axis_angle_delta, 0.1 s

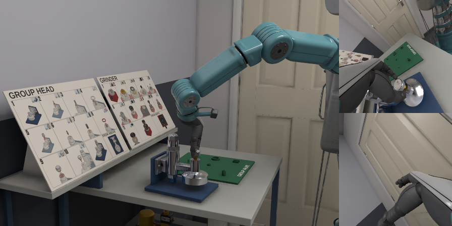R 311 -463 362, 94 33 -1, 32 -89 32, 96, tips 15 -12 123, 21 106 124, 4 106 125. L 374 582 140, 0 0 -100, -43 90 0, 25, tips 16 -19 125, 15 -75 125, 7 -43 72. Base. Camera -304 1555 485, 62 -76 -19, -78 -63 1

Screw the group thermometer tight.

right position: 0.0 0.0 0.0
left position: 0.0 0.0 0.0; rotation: 0.00 0.00 1.00 19.5; gripper: 2.5; thumb: 0.0 0.0 0.0; index: 0.0 0.0 0.0; middle: 0.0 0.0 0.1
base: 0.0 0.0 0.0
